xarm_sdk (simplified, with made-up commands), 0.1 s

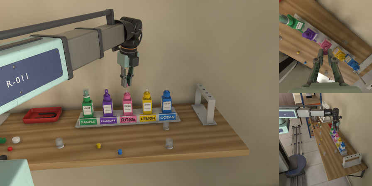R 696 -314 185, 13 11 -99, 61 -79 0, 13. Camera -198 -315 530, 91 -5 -40, -7 -100 -3
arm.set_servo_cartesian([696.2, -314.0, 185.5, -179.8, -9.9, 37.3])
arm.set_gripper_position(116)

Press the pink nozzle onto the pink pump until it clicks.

arm.set_servo_cartesian([698.6, -314.6, 182.0, -180.0, -9.7, 38.7])
arm.set_gripper_position(4)
